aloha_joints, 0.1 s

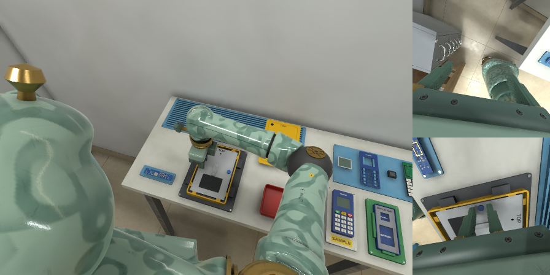R joints 79 25 -88 95 106 -104 23, 470 -87 40, -1 0 -100, 98 -18 -1, 22. L joints 98 73 -97 125 118 -102 84, 388 323 132, 0 0 -100, 0 -100 0, 110. Torso joints 313. Base. Camera 64 -167 751, 58 9 -81, 14 -99 -1
[1.714, 1.273, -1.688, 2.182, 2.059, -1.781, 1.466, 1.00, 1.383, 0.439, -1.532, 1.664, 1.845, -1.816, 0.407, 0.20, 0.313, 0.000, 0.000, 0.000]

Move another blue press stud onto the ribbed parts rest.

[1.714, 1.274, -1.688, 2.182, 2.059, -1.781, 1.466, 1.00, 1.374, 0.436, -1.534, 1.660, 1.834, -1.810, 0.403, 0.20, 0.313, 0.000, 0.000, 0.000]
